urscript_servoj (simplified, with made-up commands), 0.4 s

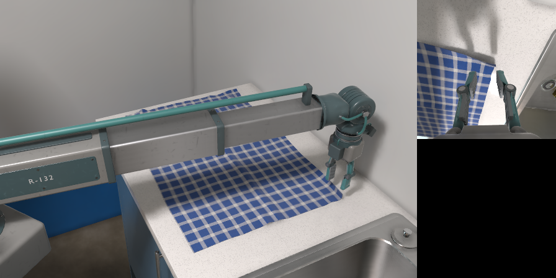R joints 45 92 215 215 0 -92 -22, 678 -629 972, 0 0 -100, -39 -92 0, 36. Torso joints 681. Base. Camera -268 -745 1726, 72 38 -58, 47 -88 1
servoj([0.7867, 1.6028, 0.215, 0.215, -0.0003, -1.6022, -0.3808])
rq_move(158)
set_torso([0.681])
set_base([0.000, 0.000, 0.0000])

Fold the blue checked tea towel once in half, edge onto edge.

servoj([0.7869, 1.6002, 0.216, 0.216, -0.0006, -1.5997, -0.1487])
set_base([0.000, 0.000, 0.0001])
